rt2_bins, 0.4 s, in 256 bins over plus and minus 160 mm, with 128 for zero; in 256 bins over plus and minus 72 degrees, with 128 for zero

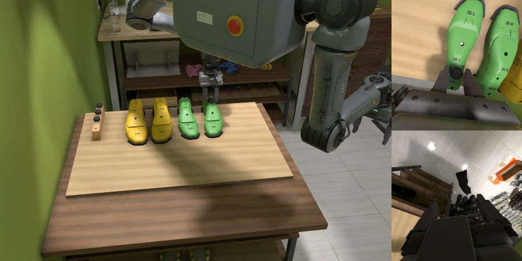R 425 -277 162, 0 0 -100, 0 -100 0, 94. L 319 368 107, 0 0 -100, -78 62 0, 35. Base. Camera -768 -568 892, 61 57 -55, 68 -73 -1

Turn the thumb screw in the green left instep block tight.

0 128 128 128 128 128 128 0 128 128 128 128 128 124 254 128 128 128
